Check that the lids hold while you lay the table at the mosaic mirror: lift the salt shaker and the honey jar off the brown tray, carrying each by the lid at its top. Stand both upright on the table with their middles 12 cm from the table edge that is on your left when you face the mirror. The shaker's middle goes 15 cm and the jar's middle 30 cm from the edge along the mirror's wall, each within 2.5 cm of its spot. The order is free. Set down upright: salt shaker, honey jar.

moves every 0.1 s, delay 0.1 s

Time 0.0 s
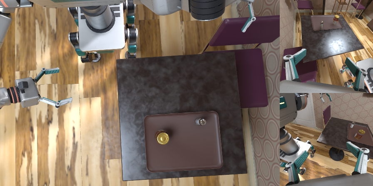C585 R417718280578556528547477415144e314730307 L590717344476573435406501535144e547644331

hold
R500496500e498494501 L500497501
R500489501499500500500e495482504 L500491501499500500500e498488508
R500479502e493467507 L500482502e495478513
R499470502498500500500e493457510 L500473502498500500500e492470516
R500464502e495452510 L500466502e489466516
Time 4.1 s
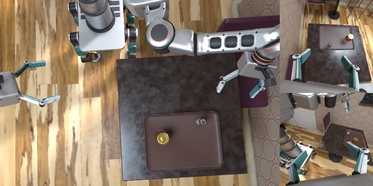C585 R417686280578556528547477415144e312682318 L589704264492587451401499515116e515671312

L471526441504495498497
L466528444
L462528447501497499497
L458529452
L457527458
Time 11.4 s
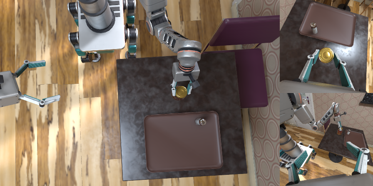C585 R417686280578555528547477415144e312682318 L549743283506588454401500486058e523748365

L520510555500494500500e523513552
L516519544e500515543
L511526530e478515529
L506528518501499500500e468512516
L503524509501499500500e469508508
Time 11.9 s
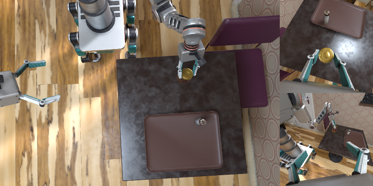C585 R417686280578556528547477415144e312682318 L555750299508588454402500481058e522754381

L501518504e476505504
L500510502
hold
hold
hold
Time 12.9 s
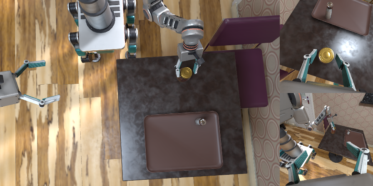C585 R417686280578556528547477415144e312682318 L555755300509589454402500481099e515755382

hold
L500498501
L500490503
L499480507
L498470510
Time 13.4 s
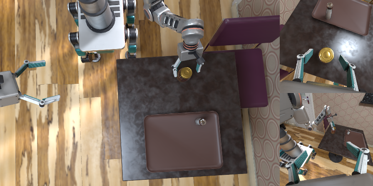C585 R417686280578556528547477415144e312682318 L555753301509589454402500480104e518754382

L498467511e562487514
L498475508
hold
hold
hold
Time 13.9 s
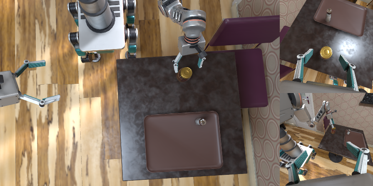C585 R417686280578555528547477415144e312682318 L554744304509589454402500480104e535751386

hold
hold
hold
L505499485500498500496e505495488
L510499469500497500491e504492474
L515499452501495500500
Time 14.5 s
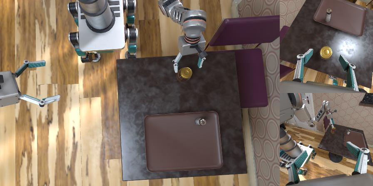C585 R417686280578556528547477415144e312682318 L555744302509589455402500480100e536750383

L517499442500494500495
L518499437500493500500e477485440
L518499435500493500496e473481439
L518500434500493500500e472477440
L518501434499494499495e471474442
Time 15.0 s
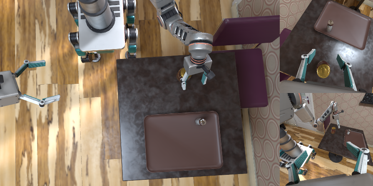C585 R417686280578556528547477415144e312682318 L563744276513590457404499470086e530743360

L518502435499494499500e473471445
L517502437499494499500e477468450
L516503441499494499500e483467456
L514503447499495499500e488469463
L512504455499496499500e492472470
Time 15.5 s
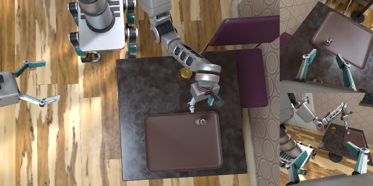C585 R417686280578556528547477415144e312682318 L571745251516590459407499463081e522730340

L509504463499497499497e495477477
L505503476
hold
hold
hold
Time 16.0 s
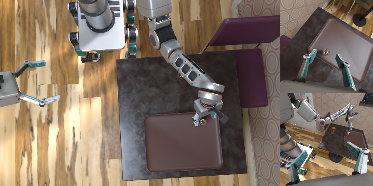C585 R417686280578556528547477415144e312682318 L573746242517590459408500460078e522723333

L500500499
hold
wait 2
L502510497
L504520494
L504527492
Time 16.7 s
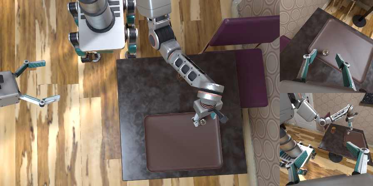C585 R417686280578556528547477415144e312682318 L573747241518589459408500460078e521723333

L504527492
L502522493
L502517495
L501511497
hold
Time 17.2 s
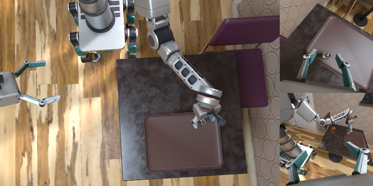C585 R417686280578556528547477415144e312682318 L575757238518589459408500460078e520723333

hold
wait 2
L500500500500500500460
L500500500500500500460
L500500500500500500460
hold
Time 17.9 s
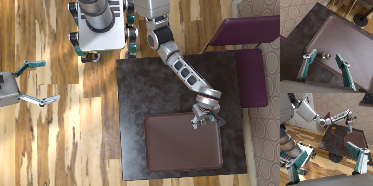C585 R417686280578556528547477415144e312682318 L575758238518589459408500460073e519724333

L500500500500500500460
L500500500500500500480
hold
hold
L500495501
L499487502e504499501
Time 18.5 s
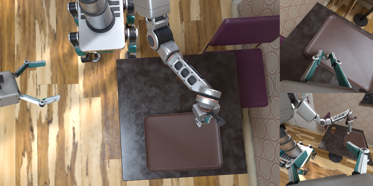C585 R417686280578556528547477415144e312682318 L575758238518589459408500460033e519724333

L499479503
L499475504
L498478503
L499486502
hold
